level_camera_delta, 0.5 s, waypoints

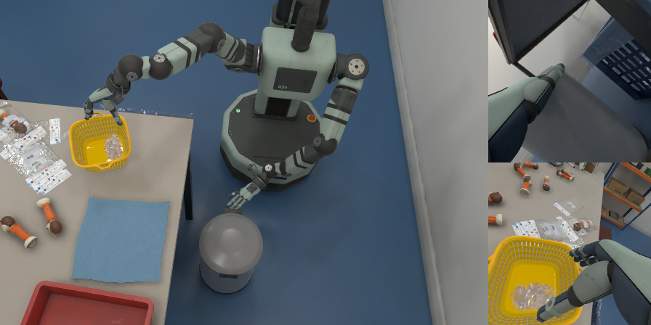R -317 1019 695, 0 93 -38, -97 10 24, 81, tips 13 -10 103, 18 89 104, 3 90 105, -11 90 102. L 121 1630 710, -37 85 -38, 58 53 62, 24, tips 47 -87 63, 23 -121 82, 3 -126 89, -15 -121 83. Camera 1921, 8 87 49, 100 -9 0

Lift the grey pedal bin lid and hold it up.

R500500500500500500500 L507394472499517501501t500500500i500501501m500497496r500498498
